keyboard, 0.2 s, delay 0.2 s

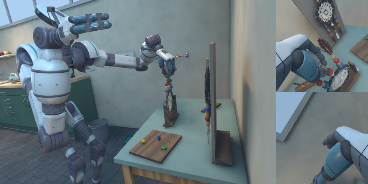R -99 -95 598, 99 -3 14, 15 9 -99, 119, tips 21 -14 152, 30 130 154, 6 130 155. L 163 193 1060, 1 100 0, -64 1 77, 0, tips 21 -46 152, 32 -72 154, 6 -59 151. Base. Camera 501, -3 25 97, 99 13 0

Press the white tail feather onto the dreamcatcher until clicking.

L> f3 thumb 1 0 0 index 0 1 0
